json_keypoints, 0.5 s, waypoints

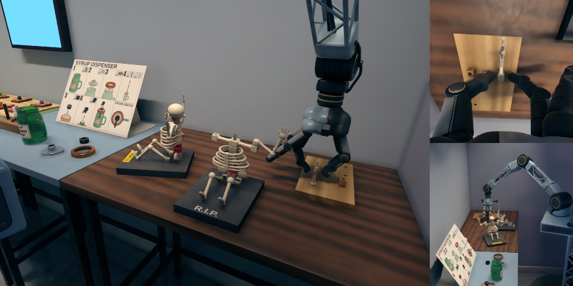R 798 -229 58, 0 0 -100, -27 96 0, 28, tips 0 -27 176, 30 124 157, 0 24 178, -30 124 157. Camera 135 -423 380, 70 60 -38, 66 -75 3
{"arm": {"points": [797.2, -229.1, 178.0, 804.1, -252.4, 58.1, 791.3, -206.4, 57.9], "thumb": [0.0, -26.7, 175.7], "index": [30.3, 124.3, 157.4], "middle": [0.0, 24.4, 177.9], "ring": [-30.3, 124.1, 157.3]}}

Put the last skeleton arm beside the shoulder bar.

{"arm": {"points": [797.2, -229.1, 177.8, 802.6, -246.6, 57.9, 793.1, -212.3, 57.8], "thumb": [0.0, -19.8, 175.7], "index": [30.3, 123.7, 157.6], "middle": [0.0, 17.3, 177.9], "ring": [-30.3, 124.3, 157.1]}}
